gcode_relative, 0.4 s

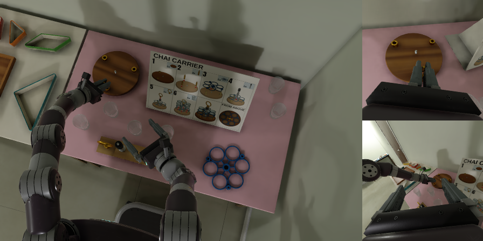R 445 53 375, 52 80 -29, 80 -58 -16, 94. L 664 305 78, 70 -32 -64, -42 -91 0, 11. Base. Camera 242 -149 1510, 24 7 -97, 27 -96 0

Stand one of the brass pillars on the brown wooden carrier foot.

T2 G91 G1 X-0.2 Y0.6 Z-9.9 A0.0 B-0.1 C-0.1 S0.0
